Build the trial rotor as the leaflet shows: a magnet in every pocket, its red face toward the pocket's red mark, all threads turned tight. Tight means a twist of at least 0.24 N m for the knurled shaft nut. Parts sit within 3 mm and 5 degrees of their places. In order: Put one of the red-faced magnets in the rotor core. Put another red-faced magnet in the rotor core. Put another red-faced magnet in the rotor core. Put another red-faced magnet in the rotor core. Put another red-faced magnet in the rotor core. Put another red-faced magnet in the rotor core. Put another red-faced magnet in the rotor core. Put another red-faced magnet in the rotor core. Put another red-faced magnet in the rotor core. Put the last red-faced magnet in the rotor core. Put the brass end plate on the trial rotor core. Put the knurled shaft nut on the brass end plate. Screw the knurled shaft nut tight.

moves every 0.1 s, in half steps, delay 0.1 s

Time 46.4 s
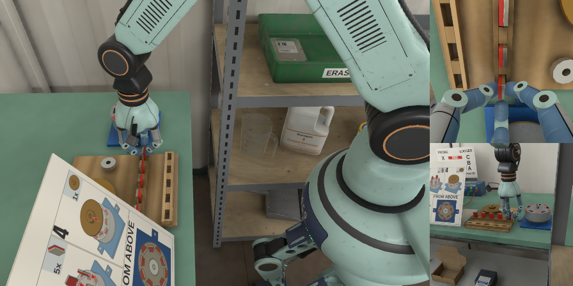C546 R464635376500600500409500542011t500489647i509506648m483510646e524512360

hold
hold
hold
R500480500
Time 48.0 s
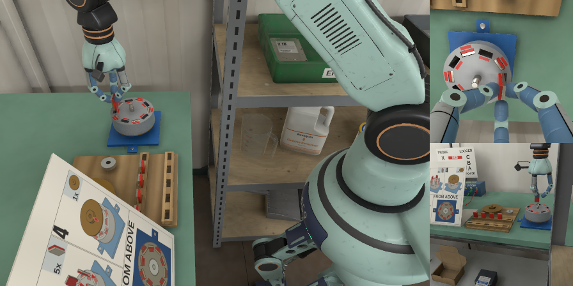C546 R443617403499600499408499538011t500490646i508506647m483510646e518521372

R497504503
hold
hold
hold
R500504500498496505500
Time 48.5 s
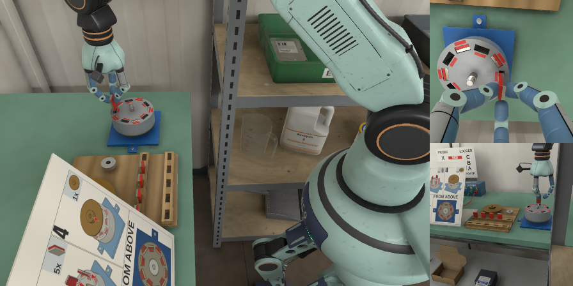C546 R442618404498600500408499538011t500490646i508506647m483510646e517523373

R501506502496494508500
R501506502
R500506500
R499508498498500501500
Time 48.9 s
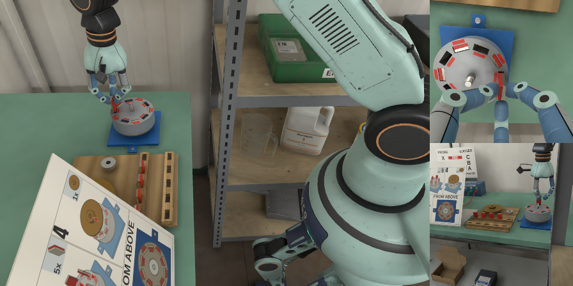C546 R442619404495600498407496536011t500490646i508506647m483510646e518522373

R500508500
R501508502
R500508500
R500508500
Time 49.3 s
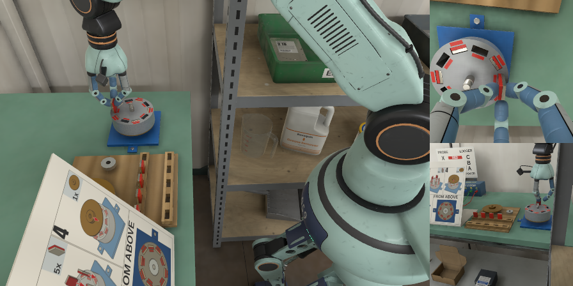C546 R442621404495600497407496536011t500490646i508506647m483510646e517522374

R500508500
R500510500
R500510500
R500508500
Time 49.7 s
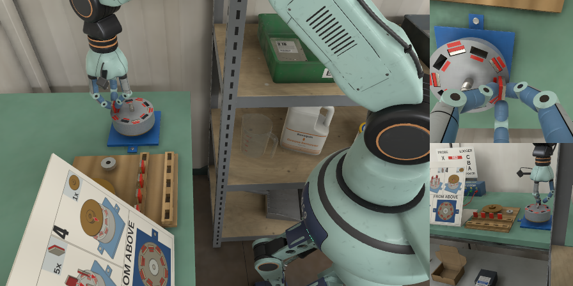C546 R442623404495600497407496536011t500490646i508506647m483510646e517523374

R500508500
hold
hold
hold
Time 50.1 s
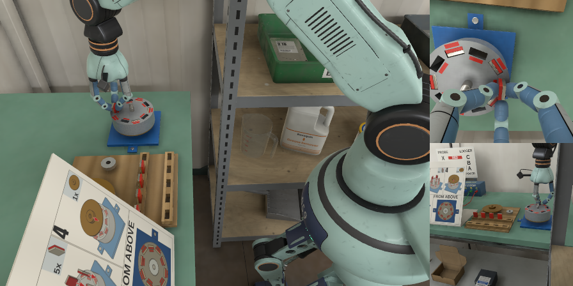C546 R442625404495600497407496536011t500490646i508506647m483510646e516524374

Rt500501500i500499500
Rt500501500i499500500
R500498500t500498500i502501500m498501500
R500496500t500496499i503501499m496502500
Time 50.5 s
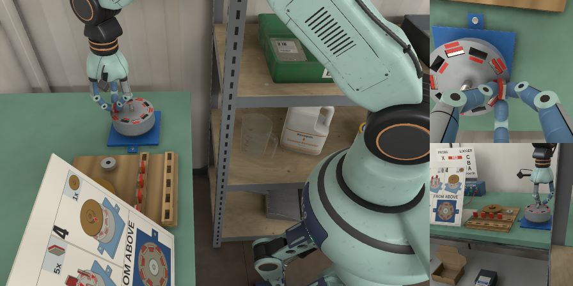C546 R442625404495600497407496536013t500489647i510508648m483510646e516524374

R502488499t500493499i508503498
R502478495t500494500m499500500
R513468478i505502499m503498500
R526466454i501500500
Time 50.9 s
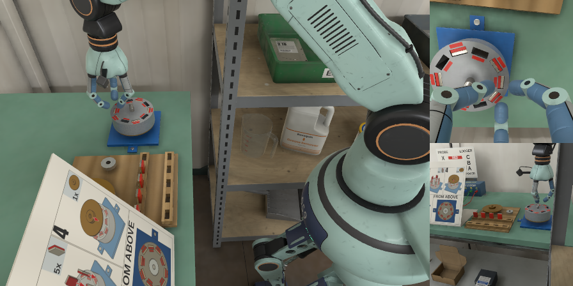C546 R443621403495600497407496536024t500482646i516510646m480511646e517522373

R540478430501502497500
R550494414502504495500
R553502406502506495500
R554506408501506496500
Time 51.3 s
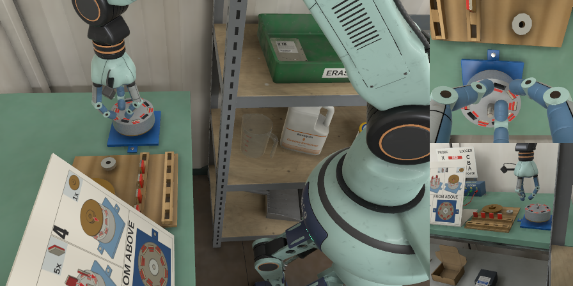C546 R452617387496600499407497538022t500481647i516510646m483509646e524513365

R554514408501504496500
R550526414501504496500
R534550441501504496500
R517570470
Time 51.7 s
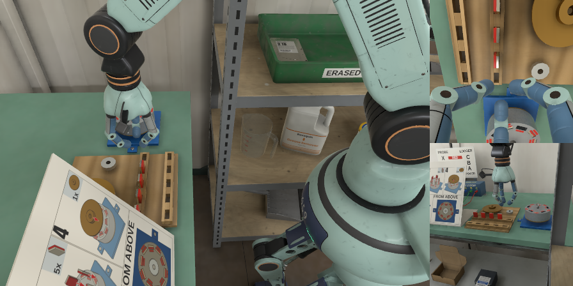C546 R463622368498600500409499541022t500481647i516510646m484509646e531506356

R505566490499502498500
R501548497
R502524499
hold
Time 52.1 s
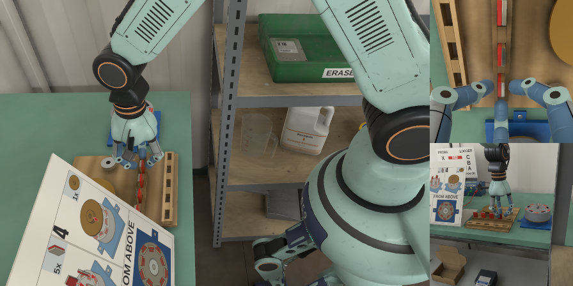C546 R465635366500600500409500542022t500481647i516510646m484509646e525511356

hold
hold
Rt500509500i493496500
hold
Ri493496500
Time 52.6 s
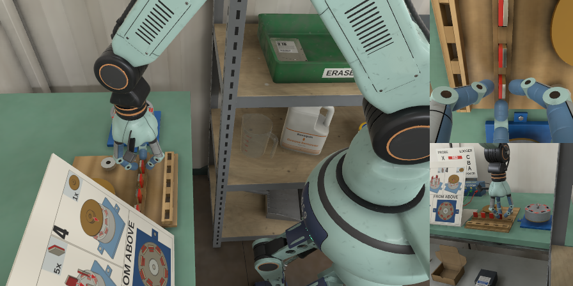C546 R465635366500600500409500542020t500483647i515509647m484509646e525511356

hold
Rt500503499i495496499
Rt500505499i493494498
Rt500506498i492492497
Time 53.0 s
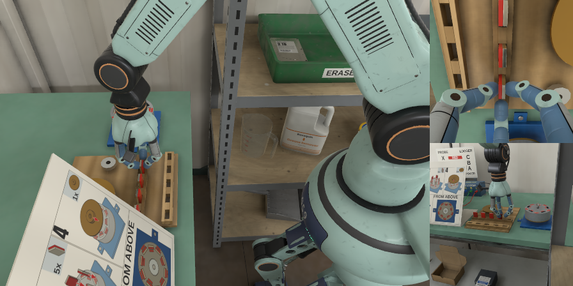C546 R465635366500600500409500542012t500489647i510507648m484509646e525511356

R500502500t500507498i491491496
Rt500507497i491490494
Rt500508496i493490494
hold
hold
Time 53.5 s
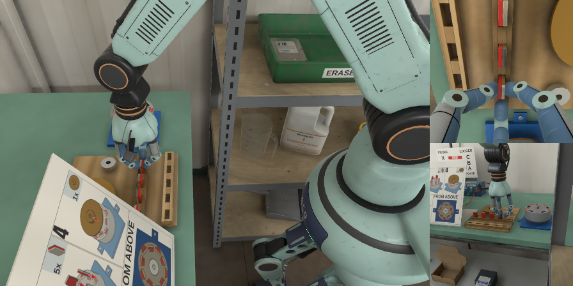C546 R465635366500600500409500542011t500490647i509506648m484509646e525511356

R500476500
R499448503500502500500
R496420512500518500500
R491410527500538500500
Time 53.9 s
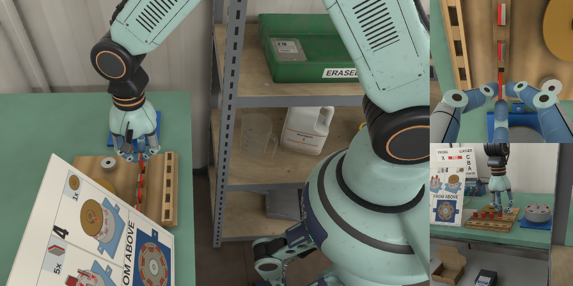C546 R465627366500600500410500544011t500490647i509506648m484509646e528508355

R483430557500556500500
R475460584500566500500
R470482598500568500500
R467492602503570501500
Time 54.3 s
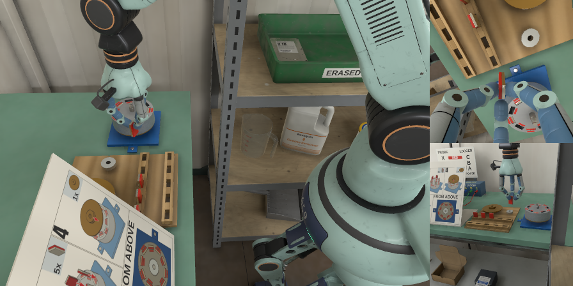C546 R460614380499600500437499578011t500490647i509506648m484509646e532506359

R467496603503570501500
R469496603501570502500
R472500598501564504500
R473508589503556503500
